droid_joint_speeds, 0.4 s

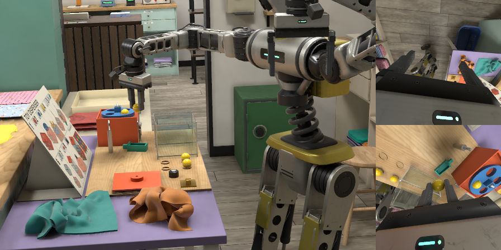R joints 83 86 -84 106 -96 96 -5, 353 -465 186, -7 -13 -99, 42 -90 9, 30. L joints 168 67 -138 92 -63 115 -103, 339 420 444, 0 0 -100, 84 -54 0, 110. Torso joints 474. Base. Camera 1163 1461 697, -45 -85 -27, -88 47 -4

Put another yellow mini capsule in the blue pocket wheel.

[-0.06, -0.02, 0.09, -0.93, 0.10, -0.17, 0.15, 0.77, 0.00, 0.00, 0.00, 0.00, 0.00, 0.00, 0.00, 0.00, 0.000, 0.000, 0.000, 0.000]
